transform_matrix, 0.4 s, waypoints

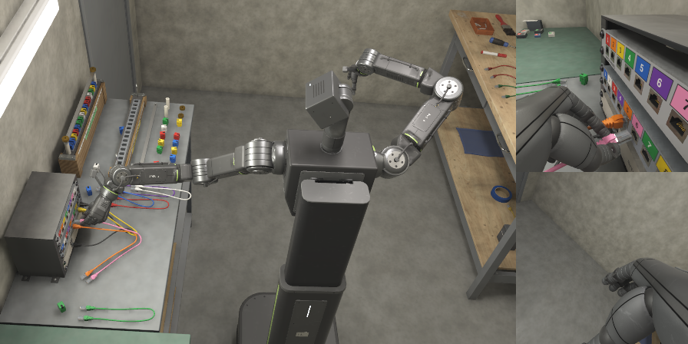R 545 -159 353, 0 0 -100, 100 0 0, 81, tips 13 -10 103, 18 89 104, 3 90 105, -11 90 102, -24 88 86. L 31 794 103, -3 65 -76, 100 3 -1, 3, tips 16 -28 104, 13 -49 106, 5 -38 52, -8 -36 47, -18 -35 42. Base. Camera -1159 343 1588, 70 -7 -71, -2 -100 8
right matrix: 0.001 1.000 -0.002 0.545 1.000 -0.001 -0.001 -0.159 -0.001 -0.002 -1.000 0.353; gripper: 0.081; thumb: 0.013 -0.010 0.103; index: 0.018 0.089 0.104; middle: 0.003 0.090 0.105; ring: -0.011 0.090 0.102; little: -0.024 0.088 0.086
left matrix: -0.015 0.999 -0.031 0.031 0.757 0.031 0.653 0.794 0.654 -0.013 -0.757 0.103; gripper: 0.003; thumb: 0.016 -0.028 0.104; index: 0.013 -0.049 0.106; middle: 0.005 -0.038 0.052; ring: -0.008 -0.036 0.047; little: -0.018 -0.035 0.042
base: 0.000 0.000 0.000

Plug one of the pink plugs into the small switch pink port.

right matrix: 0.002 1.000 -0.001 0.545 1.000 -0.002 0.000 -0.159 0.000 -0.001 -1.000 0.354
left matrix: 0.029 0.999 -0.028 0.031 0.756 -0.003 0.655 0.793 0.654 -0.040 -0.755 0.103; gripper: 0.000; thumb: 0.016 -0.039 0.100; index: 0.015 -0.037 0.101; little: -0.018 -0.035 0.043
